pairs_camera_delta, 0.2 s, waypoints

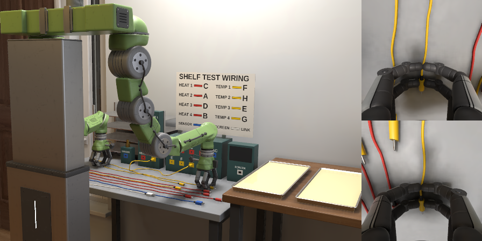R 112 301 1782, -1 99 15, 55 -12 83, 0, tips 19 -7 130, 18 6 130, -18 10 129, -18 -11 129. L -418 245 2122, -1 99 15, -58 12 -81, 0, tips 18 8 131, 18 -6 131, -18 -11 130, -18 11 130. Base. Camera 1351, 1 -99 -14

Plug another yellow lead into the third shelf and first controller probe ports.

R: position x=+0 y=+0 z=+0 rotation rx=-0.1 ry=+0.0 rz=+0.0 thumb thumb_x=+0 thumb_y=+9 thumb_z=-6 index index_x=+0 index_y=-14 index_z=-9 middle middle_x=+0 middle_y=-12 middle_z=-7 ring ring_x=+0 ring_y=+13 ring_z=-7 | L: position x=+0 y=+0 z=+0 rotation rx=+0.0 ry=+0.0 rz=+0.1 thumb thumb_x=+0 thumb_y=-9 thumb_z=-6 index index_x=+0 index_y=+14 index_z=-10 middle middle_x=+0 middle_y=+12 middle_z=-8 ring ring_x=+0 ring_y=-12 ring_z=-7 | base forward=+0 left=+0 turn_left=+0.0
